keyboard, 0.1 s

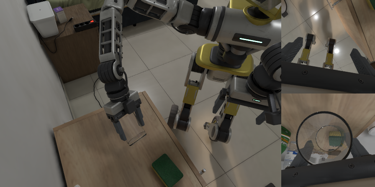R -30 566 260, 29 81 -50, 69 19 70, 75. L 276 459 257, 0 100 0, -95 0 30, 110. Camera 1471, 0 81 59, 100 0 0

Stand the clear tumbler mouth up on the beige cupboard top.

R> a3 w2 q3 j3 x10
